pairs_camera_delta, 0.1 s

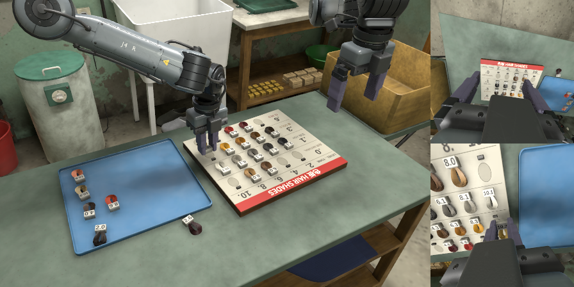R -22 9 928, -1 78 62, -86 32 -41, 23. L 290 -94 730, -1 78 62, -90 27 -35, 94. Base. Camera 1461, 1 -78 -62

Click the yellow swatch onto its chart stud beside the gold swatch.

R: position x=+16 y=+5 z=+11 rotation rx=+0.0 ry=+0.3 rz=+0.3 grip=-23 | L: position x=+0 y=+0 z=+0 rotation rx=+0.0 ry=+0.0 rz=+0.0 | base forward=+0 left=+0 turn_left=+0.0
